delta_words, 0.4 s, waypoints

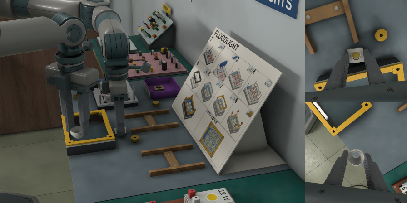R -201 539 1001, 0 100 0, 86 0 -51, 37. L -110 640 1185, 0 100 0, 13 0 -99, 33. Base. Camera 657, -1 42 91, 100 2 0

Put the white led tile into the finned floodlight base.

R right 0 tipaway 0 close 3 L left 2 up 40 away 9 cw 4 close 7 B500500500
